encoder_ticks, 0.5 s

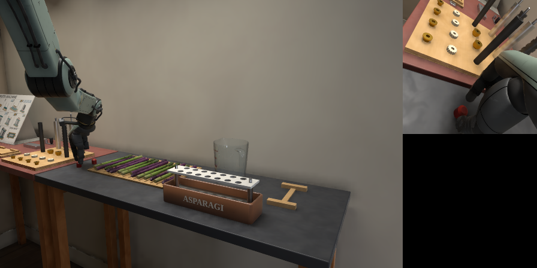R joints -41 32 48 26 -49 -43, 530 508 37, 0 2 -100, 29 96 2, 16, tips 19 32 149, 20 80 150, 8 53 90, -13 48 80. Torso joints 771. Base. Camera -129 -569 354, 80 56 -18, 57 -82 0
1578,2410,2597,2342,1487,1554,16,19,32,149,20,80,150,8,53,90,-13,48,80,771,0,0,2048

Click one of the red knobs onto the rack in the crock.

1578,2422,2544,2358,1524,1529,15,19,32,149,20,80,150,8,53,90,-13,49,80,771,0,0,2048
